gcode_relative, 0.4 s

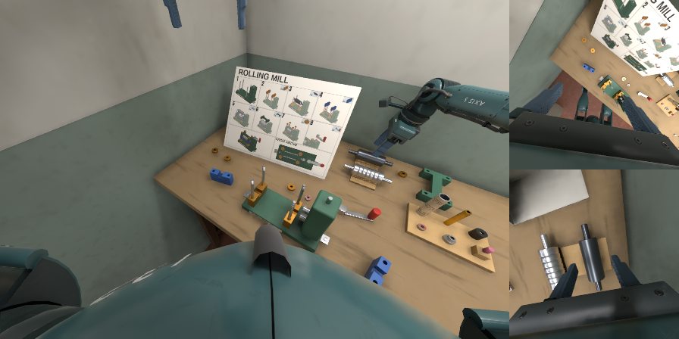R 599 -401 75, 9 18 -98, 89 -45 0, 62. L 510 117 426, 0 1 -100, 0 -100 -1, 110. Base. Head 4 48. Camera 108 5 473, 67 5 -74, 7 -100 0

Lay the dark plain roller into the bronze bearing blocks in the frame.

T1 G91 G1 X-2.1 Y2.8 Z-8.3
